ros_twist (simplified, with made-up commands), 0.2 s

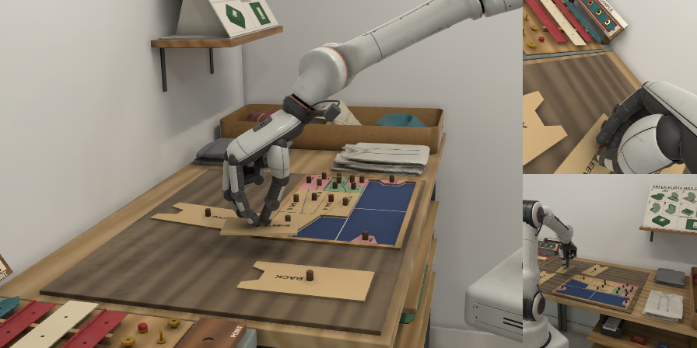R 501 378 82, 1 -1 -100, 66 75 0, 2, tips 22 53 176, 34 77 177, 9 77 178, -15 58 87, -31 57 79. Base. Camera -323 1276 503, 65 -71 -27, -75 -66 -3

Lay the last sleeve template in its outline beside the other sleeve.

twist: {linear: {x: -0.014, y: -0.087, z: -0.003}, angular: {x: 0.02, y: 0.01, z: 0.72}}
gripper: {position: 0.000}
thumb: {thumb_x: 0.000, thumb_y: 0.000, thumb_z: 0.000}
index: {index_x: 0.000, index_y: 0.000, index_z: 0.000}
middle: {middle_x: 0.000, middle_y: 0.000, middle_z: 0.000}
ring: {ring_x: 0.000, ring_y: 0.000, ring_z: 0.000}
little: {little_x: 0.000, little_y: 0.000, little_z: 0.000}
cmd_vel: {linear: {x: 0.000, y: 0.000}, angular: {z: 0.00}}
